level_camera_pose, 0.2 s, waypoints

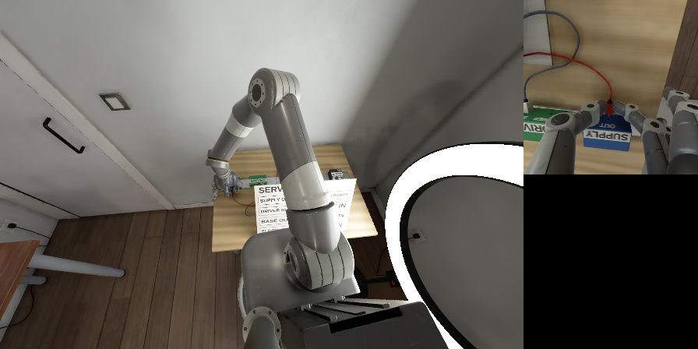R -158 896 459, 7 100 0, -99 7 -11, 7, tips 0 -18 175, 30 95 176, 0 12 178, -30 94 176. Base. Camera 940, 0 85 53, 100 0 0
R460724365507600500401507489007t500500500i500500500m500500500r500500500 B500500500

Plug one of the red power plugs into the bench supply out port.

R460724365507600500401507489000t500520491m500473487
